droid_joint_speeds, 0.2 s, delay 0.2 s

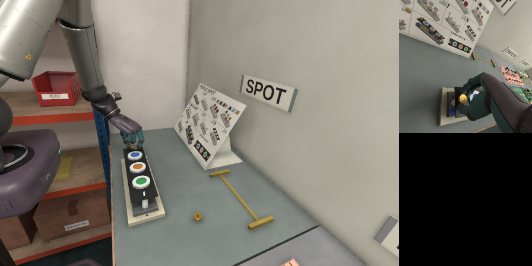R joints -22 35 34 126 99 -56 -32, 363 209 92, 0 0 -100, 87 -50 0, 19, tips 14 29 124, 24 64 125, 6 63 126, -10 43 56, -22 42 51. Torso joints 702. Base. Camera 320 -479 472, 40 81 -43, 91 -40 7

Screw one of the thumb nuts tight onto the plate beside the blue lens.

[0.04, 0.00, -0.02, -0.02, -0.02, 0.03, -0.04, 0.46, 0.000, -0.030, 0.002, 0.000, 0.028, 0.003, 0.000, 0.031, 0.001, 0.001, -0.005, 0.016, 0.001, -0.006, 0.015, 0.000, 0.000, 0.000, 0.00]
